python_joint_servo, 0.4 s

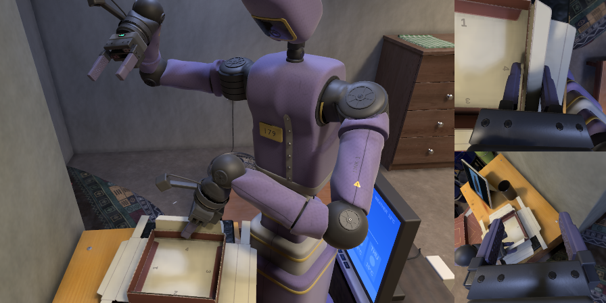R joints 85 70 -24 123 -97 86 40, 387 -219 373, 82 27 -50, 22 -96 -16, 68. L joints 60 21 -66 112 -130 80 23, 360 -55 62, 25 -43 -87, -82 -57 5, 22. Torso joints 254. Camera 702 359 556, -65 -57 -50, -66 75 -1
right.servo_j([1.487, 1.221, -0.416, 2.143, -1.689, 1.509, 0.706])
right.gripper.move(0.068)
left.servo_j([1.055, 0.373, -1.151, 1.959, -2.270, 1.401, 0.403])
left.gripper.move(0.022)
torso.move(0.254)

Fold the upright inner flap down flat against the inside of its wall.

left.servo_j([1.018, 0.395, -1.028, 1.813, -1.971, 1.321, 0.280])
left.gripper.move(0.016)
